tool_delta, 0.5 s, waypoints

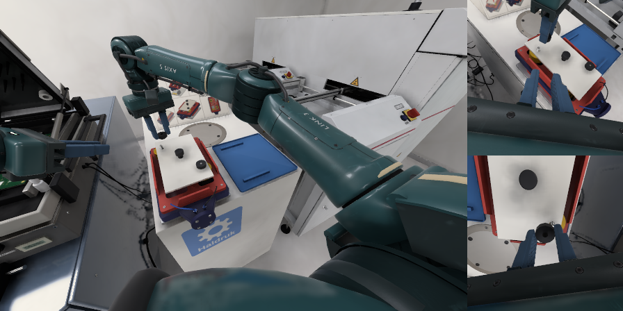R -226 260 416, 1 100 -1, -69 0 -73, 28. L -288 201 261, 34 55 76, 92 -1 -40, 20. Base. Head -27 40. Camera 428, 0 65 76, 100 0 0

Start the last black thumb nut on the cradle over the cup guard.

R487510516500499490472 L501501499500500500501 B500500500
